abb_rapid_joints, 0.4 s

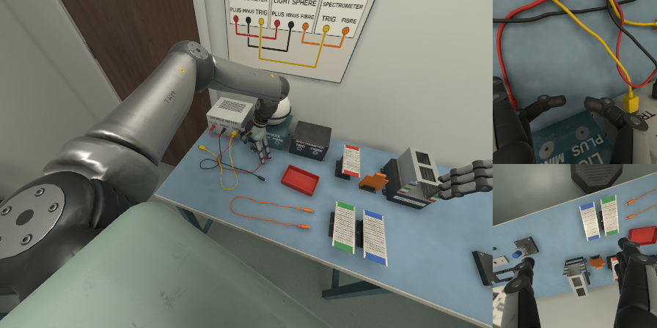R joints -36 141 51 107 -79 38 57, 496 -261 1170, 0 0 -100, 0 100 0, 126, tips 0 -75 145, 23 74 147, 0 74 147, -23 74 147. L joints 98 26 -128 67 -75 11 32, 609 351 882, -9 27 -96, 14 96 26, 25, tips 0 22 128, 23 -103 129, 0 -20 131, -23 -105 127. Torso joints 755. Base. Head 33 51. Camera 119 41 1476, 52 34 -78, 55 -84 0
T_ROB_R: MoveAbsJ [-35.9,141.0,51.3,106.9,-78.7,37.6,57.5], vmax, fine, tool0;
T_ROB_R: g_MoveTo 126.1;
T_ROB_R: Set_thumb [0.0,-75.3,145.1];
T_ROB_R: Set_index [23.0,73.6,146.7];
T_ROB_R: Set_middle [0.0,73.6,146.7];
T_ROB_R: Set_ring [-23.0,73.6,146.7];
T_ROB_L: MoveAbsJ [98.5,26.2,-128.4,66.9,-74.8,11.4,32.2], vmax, fine, tool0;
T_ROB_L: g_MoveTo 24.8;
T_ROB_L: Set_thumb [0.0,22.3,128.4];
T_ROB_L: Set_index [23.0,-102.8,129.1];
T_ROB_L: Set_middle [0.0,-20.2,130.7];
T_ROB_L: Set_ring [-23.0,-104.5,127.4];
Set_torso [755.4];
Set_base [0.0,0.0,0.0];
Set_head [33.1,51.1];

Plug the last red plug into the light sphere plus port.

T_ROB_R: MoveAbsJ [-35.9,140.9,51.3,107.0,-78.7,37.5,57.6], vmax, fine, tool0;
T_ROB_L: MoveAbsJ [101.4,28.4,-129.1,68.3,-74.3,12.7,29.4], vmax, fine, tool0;
T_ROB_L: g_MoveTo 24.9;
T_ROB_L: Set_thumb [0.0,22.2,128.4];
T_ROB_L: Set_index [23.0,-102.8,129.3];
T_ROB_L: Set_middle [0.0,-20.9,130.3];
T_ROB_L: Set_ring [-23.0,-102.9,129.2];
Set_torso [756.3];
